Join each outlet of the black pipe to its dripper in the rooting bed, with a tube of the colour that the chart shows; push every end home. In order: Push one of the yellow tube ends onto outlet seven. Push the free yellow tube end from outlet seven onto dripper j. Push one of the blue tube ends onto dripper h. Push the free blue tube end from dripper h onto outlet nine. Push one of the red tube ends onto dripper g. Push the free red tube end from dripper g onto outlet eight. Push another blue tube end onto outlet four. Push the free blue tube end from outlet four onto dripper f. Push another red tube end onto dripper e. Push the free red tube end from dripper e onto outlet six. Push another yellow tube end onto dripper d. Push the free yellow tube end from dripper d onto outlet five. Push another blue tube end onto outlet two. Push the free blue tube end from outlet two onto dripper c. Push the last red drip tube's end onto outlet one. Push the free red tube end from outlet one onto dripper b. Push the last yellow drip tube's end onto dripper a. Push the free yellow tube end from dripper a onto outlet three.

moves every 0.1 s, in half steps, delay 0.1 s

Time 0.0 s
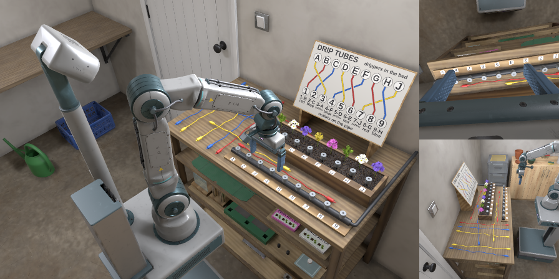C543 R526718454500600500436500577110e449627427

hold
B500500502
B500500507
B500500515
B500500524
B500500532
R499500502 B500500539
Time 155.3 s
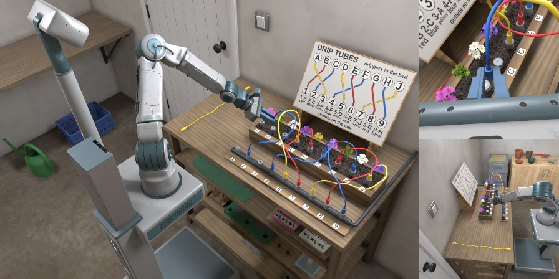C543 R546746538579561493481513403012e431654542

R555516479477474473500e591504481
R538526486486482482500
R520528490
R504520498
hold
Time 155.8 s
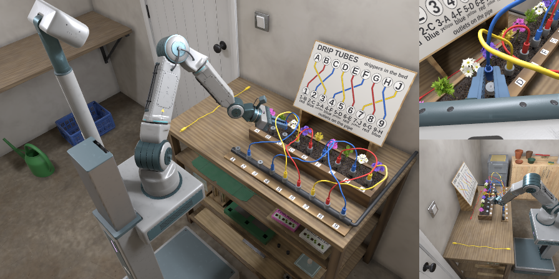C543 R557751534589546498498500400013e452653536

R500502500
R501500498
hold
R500506500499500494500
R498516499500500490500
R497526498500500490500
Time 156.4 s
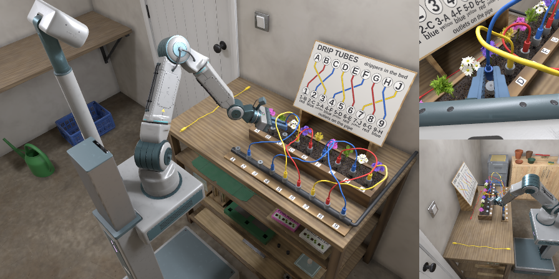C543 R557752534590544498498500400012e453654537

R498528499
R498528499
R500526500500500503500
R500524500
R500526500
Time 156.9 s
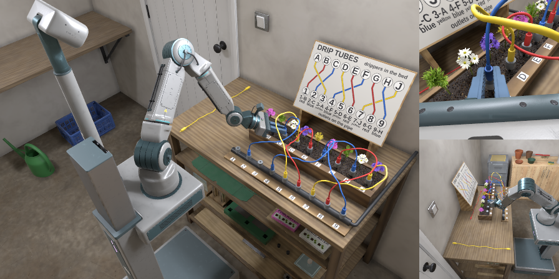C543 R556758534591540498498501400012e456660541

R500526500498500506500
hold
hold
hold
R500506500
R501496498
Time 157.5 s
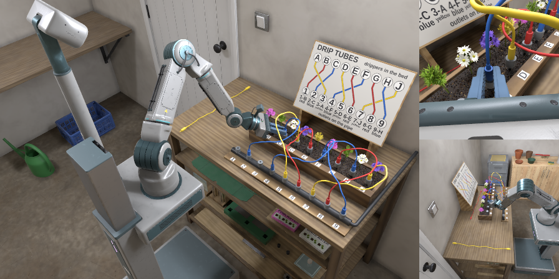C543 R556759534592540498498500400012e457661542

hold
R501494498
hold
hold
R500494500501500498518
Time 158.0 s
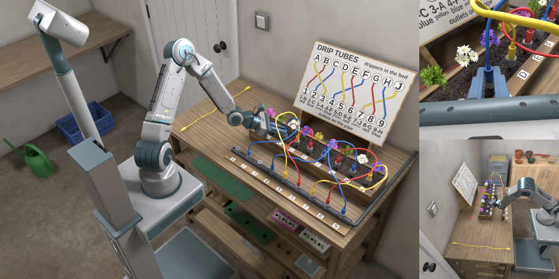C543 R557759534590544498498500400013e457659541

hold
R498498499
hold
R492498501
R480488500
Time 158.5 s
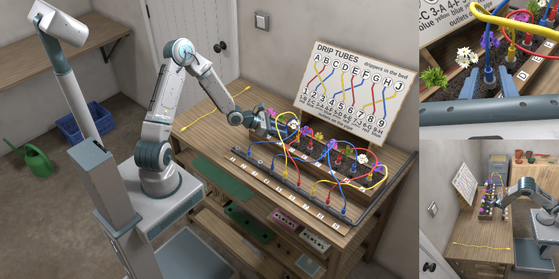C543 R557758534590543498498500400031e457659540

R463470513507504500500e455476494
R453448533518512499500e431462486
R453426560533522499500e414458481
R463414580544530498500
R476412594550532500500
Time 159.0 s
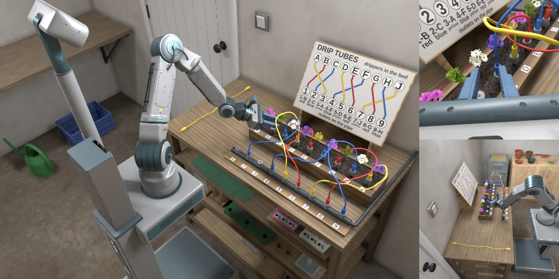C543 R548748540590543496490512401031e444652537

R482418601545530503500
R490432607540526510500e489480477
R502452616537522517500e531488478
R520486614531518528500
R536532609526512539500
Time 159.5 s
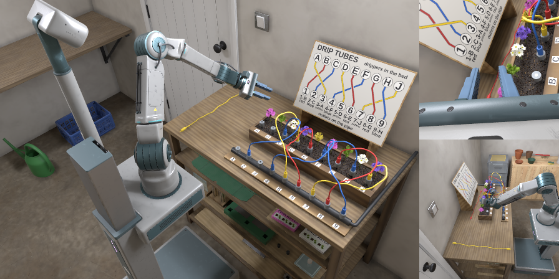C543 R544729569585553492463547420031e439647532

R545574588522506551500
R546600559522502561500
R541606532523500567500
R532604514525500568500
R525600506526500566500
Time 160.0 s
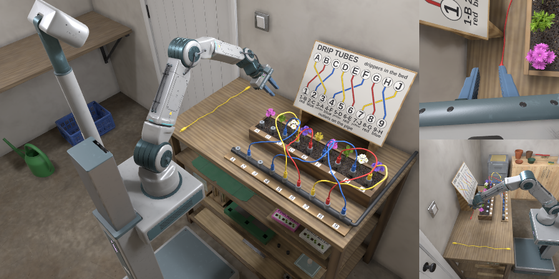C543 R553746587555584500440539430031e467656531

R523596502527502565500
R522590501524504558500
R519584501522504548500
R514570501515504533500
R510550500
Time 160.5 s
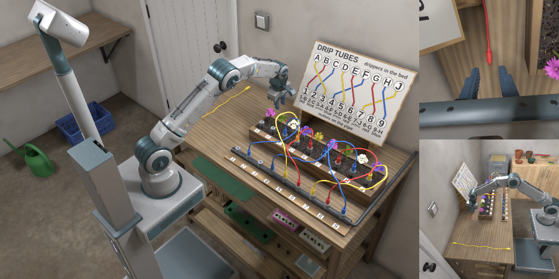C543 R560770589504598520423516438031e500681520

R504528501
R500512500
R500504497500500500500
hold
R500500500
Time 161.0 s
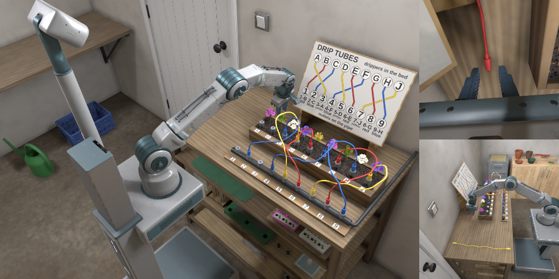C543 R561775589500598522422514438031e502684520

R500506503
R500520507
R502532511500498500500
R502542514
R503542510
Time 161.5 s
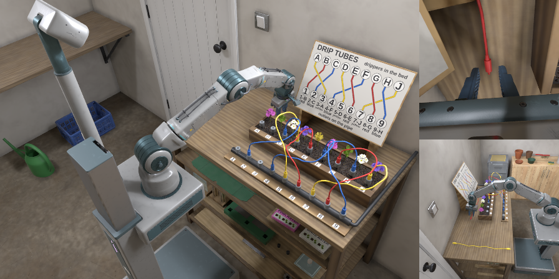C543 R561779590500598522423514438031e503686521

R504534505
R503520502
R502510501
hold
hold
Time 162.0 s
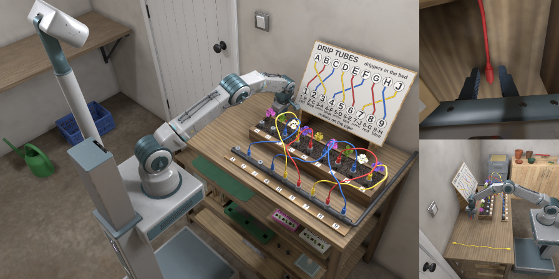C543 R562786591500598522423514438031e504692523

R500498500500500500470
hold
hold
hold
hold
